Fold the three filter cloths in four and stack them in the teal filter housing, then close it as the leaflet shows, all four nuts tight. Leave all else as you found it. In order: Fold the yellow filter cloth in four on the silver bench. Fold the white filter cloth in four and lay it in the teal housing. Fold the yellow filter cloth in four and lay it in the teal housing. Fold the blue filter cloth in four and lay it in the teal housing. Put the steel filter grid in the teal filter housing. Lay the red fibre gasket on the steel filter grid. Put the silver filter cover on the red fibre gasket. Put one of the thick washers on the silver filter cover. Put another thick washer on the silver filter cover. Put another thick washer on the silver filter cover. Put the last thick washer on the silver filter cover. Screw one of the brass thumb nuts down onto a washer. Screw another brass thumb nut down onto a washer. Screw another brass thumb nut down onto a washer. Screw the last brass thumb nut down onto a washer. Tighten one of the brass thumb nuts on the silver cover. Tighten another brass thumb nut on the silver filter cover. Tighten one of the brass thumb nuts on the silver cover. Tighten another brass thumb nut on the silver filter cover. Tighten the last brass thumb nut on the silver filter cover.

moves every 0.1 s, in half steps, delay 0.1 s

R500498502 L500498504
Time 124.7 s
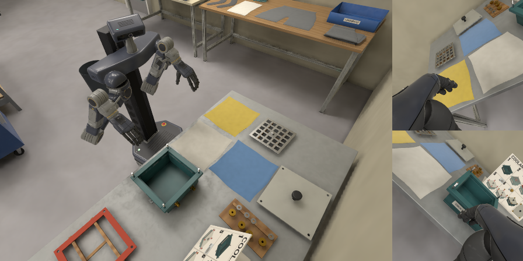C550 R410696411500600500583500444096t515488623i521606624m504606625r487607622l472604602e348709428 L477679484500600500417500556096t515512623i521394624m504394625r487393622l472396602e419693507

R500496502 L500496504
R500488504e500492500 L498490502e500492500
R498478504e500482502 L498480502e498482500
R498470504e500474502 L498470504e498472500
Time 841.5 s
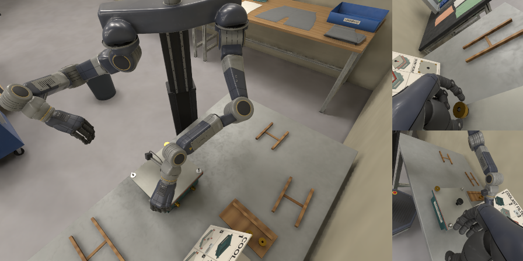C550 R382650375499600500600501494040t515519624i521574626m504574625r487575622l472576609e359627443 L456699324500600500548500588016t506474624i523431625m506456570r490459562l478459555e534641392

Lt508496499i495505500
Lt503489498i500511499
Lt501486497i501514497
Lt498488498i502513497
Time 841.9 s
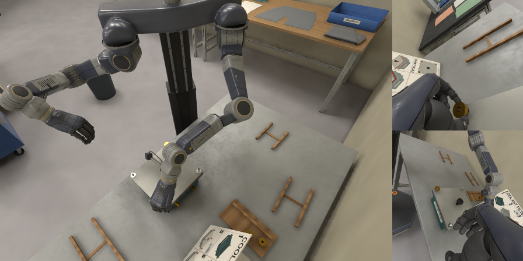C550 R382650375499600500600501494040t515519624i521574626m504574625r487575622l472576609e359627443 L456699324500600500548500588014t516473624i515433625m506456570r490459562l478459555e534641392

Lt496488498
Lt496488497i504513497
Lt496487497i505513497
Lt496486497i505514496
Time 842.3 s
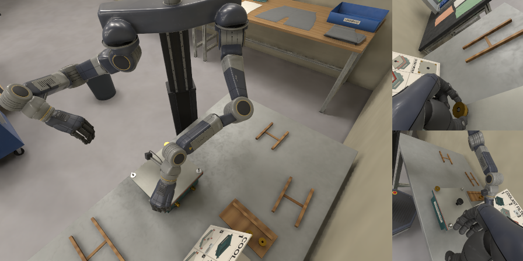C550 R382650376499600500600501494040t515519624i521574626m504574625r487575622l472576609e359627444 L456699324500600500548500588013t513472624i517433626m506456570r490459562l478459555e534641392

Lt496485497i504515496
Lt498484498i503515496
Lt499484498i501515496
Lt501484498
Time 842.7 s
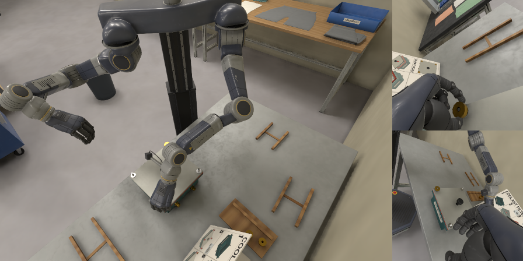C550 R382650376499600500600501494040t515519624i521574626m504574625r487575622l472576609e359627443 L456699324500600500548500588007t503469624i527438625m506456570r490459562l478459555e534641392

Lt496498500i503501500
Lt496501500i505498500
Lt496503500i504497500
Lt502506500i499494500
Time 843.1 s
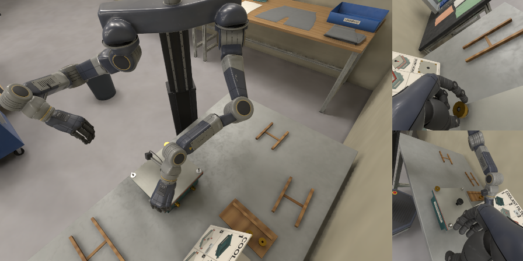C550 R382650376499600500600501494040t515519624i521574626m504574625r487575622l472576609e359627443 L456699324500600500548500588004t498467624i531439625m506456570r490459562l478459555e534641392

Lt510508500i491492500
Lt516508500i484492500
Lt515506499i485495500
Lt510499499i492502500
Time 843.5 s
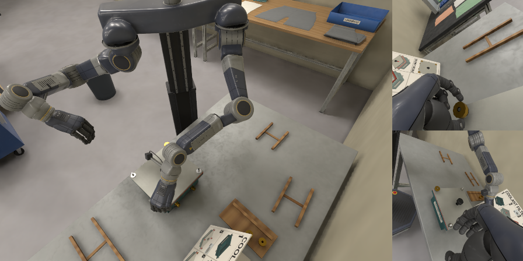C550 R382650376499600500600501494040t515519624i521574626m504574625r487575622l472576609e359627443 L456699324500600500548500588018t510475624i520430625m506456570r490459562l478459555e534641392

Lt504491499i498509499
Lt501486498i501514498
Lt498488497i502513497
Lt497489497
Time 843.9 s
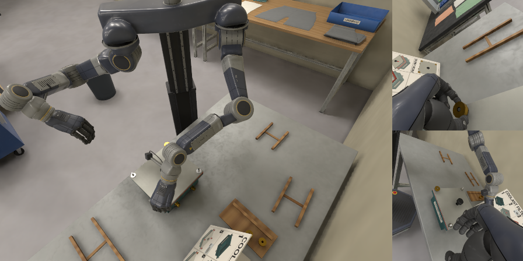C550 R382650375499600500600501494040t515519624i521574626m504574625r487575622l472576609e359627443 L456699324500600500548500588012t516472624i515434625m506456570r490459562l478459555e534641392

Lt497489497i503512497
Lt496488497i504512496
Lt496487497i505513496
Lt496486498i505513497
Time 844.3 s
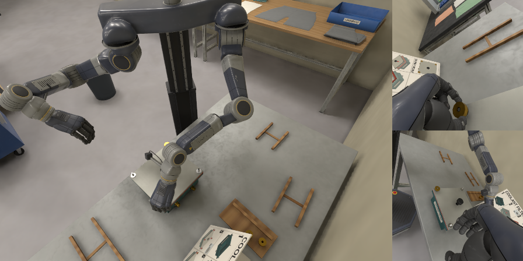C550 R382650376499600500600501494040t515519624i521574626m504574625r487575622l472576609e359627443 L456699324500600500548500588012t511472624i519435625m506456570r490459562l478459555e534641392

Lt497484498i504514497
Lt498484498i502514497
Lt500484498i500514497
Lt496497500i503502500
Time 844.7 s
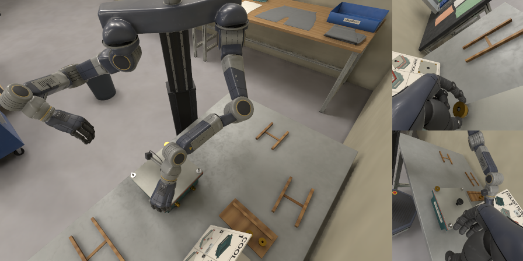C550 R382650376499600500600501494040t515519624i521574626m504574625r487575622l472576609e359627443 L456699324500600500548500588006t502468624i527439625m506456570r490459562l478459555e534641392

Lt495500500i504499500
Lt496501500i505497500
Lt499504500i501495500
Lt507507500i494493500
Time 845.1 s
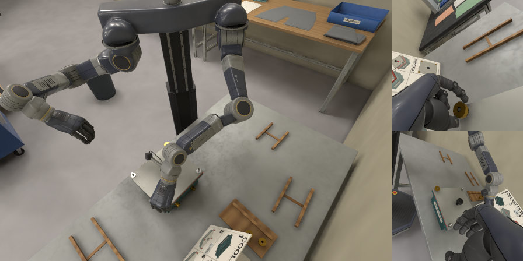C550 R382650375499600500600501494040t515519624i521574626m504574625r487575622l472576609e359627443 L456699324500600500548500588006t497467624i533438626m506456570r490459562l478459555e534641392

Lt514509500i486492500
Lt517507500i484494500
Lt512502499i489499499
Lt506494499i496506499
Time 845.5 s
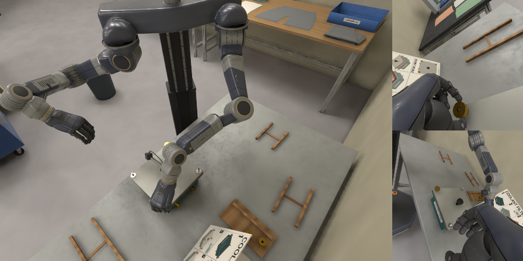C550 R382650376499600500600501494040t515519624i521574626m504574625r487575622l472576609e359627444 L456699324500600500548500588019t513476624i517429626m506456570r490459562l478459555e534641392

Lt502488498i500512498
Lt501487497i502514497
Lt498488497
Lt497489497
Lt496488497i503512497
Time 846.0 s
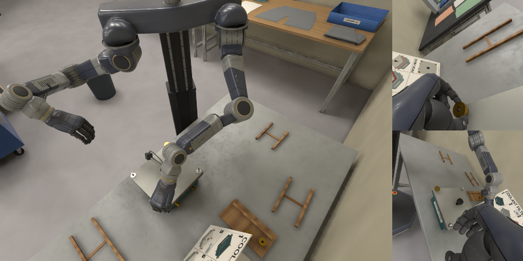C550 R382650375499600500600501494040t515519624i521574626m504574625r487575622l472576609e359627443 L456699324500600500548500588012t515472624i515434625m506456570r490459562l478459555e534641392

Lt496487497i505513497
Lt495486498i506513497
Lt496485498i505514497
Lt497484498i503514497
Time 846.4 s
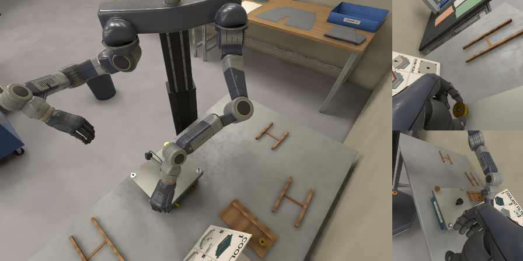C550 R382650376499600500600501494040t515519624i521574626m504574625r487575622l472576609e359627443 L456699324500600500548500588011t509472624i521435625m506456570r490459562l478459555e534641392

L502500502t499483497i501514496
Lt502484498i499514496
Lt496498500i504501500
Lt495502500i505498500
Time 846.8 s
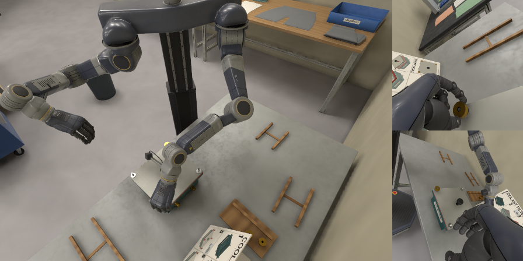C550 R382650376499600500600501494040t515519624i521574626m504574625r487575622l472576609e359627443 L456699324500600500548500588004t501466624i529440625m506456570r490459562l478459555e534641392

Lt497503500i503496500
Lt504507500i497493500
Lt512509500i489491500
Lt517508500i484493500
